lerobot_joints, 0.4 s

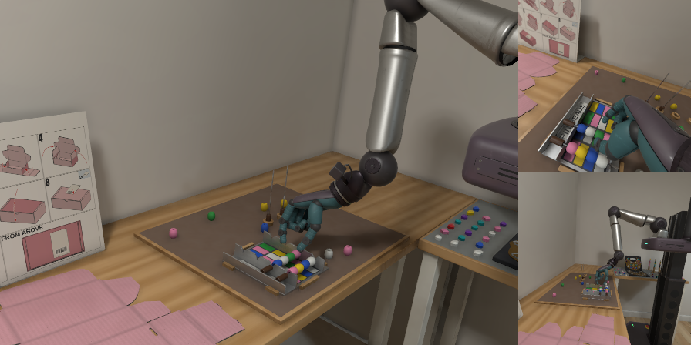R joints 7 77 19 115 -12 -46 8, 447 176 69, -2 42 -91, 100 5 0, 17, tips 15 24 124, 15 70 125, 6 43 74, -10 40 66, -21 39 59. Torso joints 882. Base. Camera -160 971 593, 63 -69 -35, -71 -69 9
{"j1.pos": 7.4, "j2.pos": 76.7, "j3.pos": 18.9, "j4.pos": 114.9, "j5.pos": -11.9, "j6.pos": -46.5, "j7.pos": 7.9, "grip.pos": 18, "thumb_x.pos": 15.1, "thumb_y.pos": 24.4, "thumb_z.pos": 124.2, "index_x.pos": 15.5, "index_y.pos": 69.6, "index_z.pos": 125.2, "middle_x.pos": 6.4, "middle_y.pos": 43.1, "middle_z.pos": 73.7, "ring_x.pos": -9.8, "ring_y.pos": 40.1, "ring_z.pos": 65.9, "little_x.pos": -21.3, "little_y.pos": 39.4, "little_z.pos": 59.2, "t1.pos": 881.5, "forward.pos": 0.0, "left.pos": 0.0, "turn_left.pos": 0.0}

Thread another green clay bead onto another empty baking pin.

{"j1.pos": 12.2, "j2.pos": 75.4, "j3.pos": 17.2, "j4.pos": 114.0, "j5.pos": -10.5, "j6.pos": -45.9, "j7.pos": 10.4, "grip.pos": 23, "thumb_x.pos": 15.2, "thumb_y.pos": 20.4, "thumb_z.pos": 124.1, "index_x.pos": 15.4, "index_y.pos": 72.9, "index_z.pos": 125.1, "middle_x.pos": 6.4, "middle_y.pos": 43.2, "middle_z.pos": 73.4, "ring_x.pos": -9.8, "ring_y.pos": 39.9, "ring_z.pos": 65.5, "little_x.pos": -21.3, "little_y.pos": 39.3, "little_z.pos": 59.9, "t1.pos": 881.5, "forward.pos": -0.1, "left.pos": 0.0, "turn_left.pos": 0.0}
